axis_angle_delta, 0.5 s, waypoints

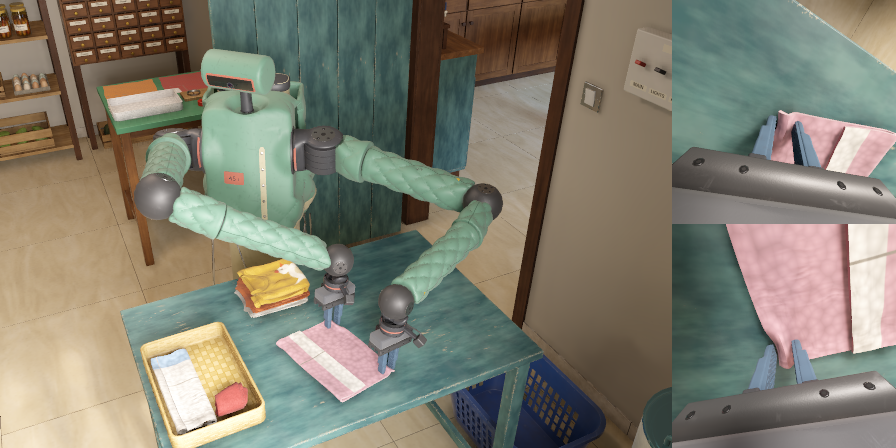R 578 282 14, 6 -8 -99, 62 -77 10, 23. L 756 428 14, 6 -8 -99, 62 -78 10, 23. Base. Camera 2048 321 1282, -84 -2 -54, -1 100 -1

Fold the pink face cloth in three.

right position: 0.4 -0.5 -0.3; rotation: -0.35 -0.93 0.07 0.4; gripper: 1.4
left position: 0.4 -0.4 -0.2; rotation: -0.39 0.22 0.90 0.3; gripper: 1.4
base: 0.0 0.0 0.0
